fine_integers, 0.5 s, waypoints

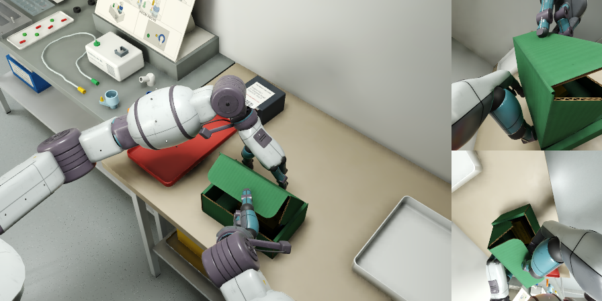R 724 -76 167, 80 61 -1, -2 0 -100, 0, tips 21 46 152, 27 63 153, 9 56 78. L 865 -25 76, 14 0 -99, -6 100 -1, 58, tips 21 -4 153, 21 -111 155, 9 -54 93. Base. Camera 223 -467 1083, 48 44 -76, 67 -74 0
72415,-7607,16729,-14545,7339,-7035,0,2055,4612,15174,2663,6260,15323,890,5583,7828,86544,-2479,7591,-868,29998,-96,5768,2079,-449,15303,2090,-11122,15458,883,-5392,9299,0,0,0

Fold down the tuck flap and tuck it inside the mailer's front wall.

73410,-7512,15129,-14517,7309,-7107,0,2104,4447,15195,2633,6293,15334,890,5585,7819,86415,-2512,7458,-547,30017,-40,5754,2316,-402,15308,2305,-10956,15510,877,-5288,9126,-4,20,-1
